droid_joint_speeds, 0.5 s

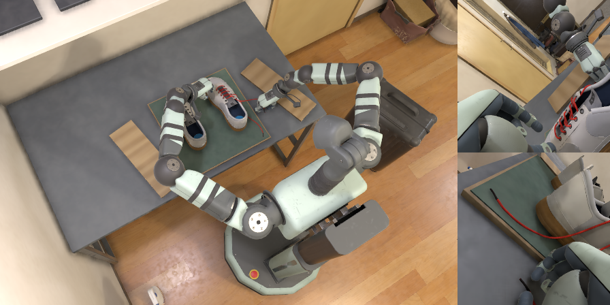R joints 102 47 55 101 28 -17 -108, 476 -147 763, -1 0 -100, 23 97 -1, 9, tips 14 24 90, 15 54 91, 5 36 62, -8 34 55. L joints 110 36 62 81 18 -36 -91, 582 68 931, 5 -29 -95, -27 92 -30, 9, tips 13 -24 105, 13 -54 105, 5 -36 62, -8 -34 55. Torso joints 639. Base. Camera -35 455 2260, 26 -23 -94, -52 -85 6

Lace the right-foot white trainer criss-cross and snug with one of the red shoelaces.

[-0.03, -0.02, -0.01, -0.02, -0.03, 0.01, -0.01, 0.91, 0.001, 0.001, 0.000, 0.000, 0.000, 0.001, 0.000, 0.000, 0.003, -0.002, 0.000, -0.001, 0.00, 0.00, 0.00, -0.01, 0.00, -0.01, 0.00, 0.89, 0.000, 0.000, 0.000, 0.000, 0.000, 0.000, 0.000, 0.000, 0.000, 0.000, 0.000, 0.000, 0.000, 0.000, 0.000, 0.000]
